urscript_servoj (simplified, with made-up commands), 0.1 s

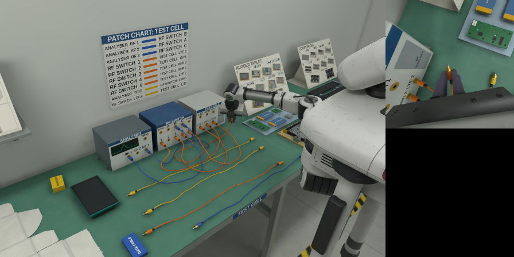R joints 56 98 -99 76 75 -77 78, 873 -273 876, 25 -35 -90, -82 -58 0, 13. Torso joints 587. Base. Camera -65 755 1666, 66 -54 -52, -62 -78 2
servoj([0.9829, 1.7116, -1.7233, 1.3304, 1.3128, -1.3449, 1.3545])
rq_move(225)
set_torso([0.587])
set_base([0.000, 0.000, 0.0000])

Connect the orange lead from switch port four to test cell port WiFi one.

servoj([1.0180, 1.7127, -1.6945, 1.3829, 1.3219, -1.3029, 1.2099])
rq_move(255)
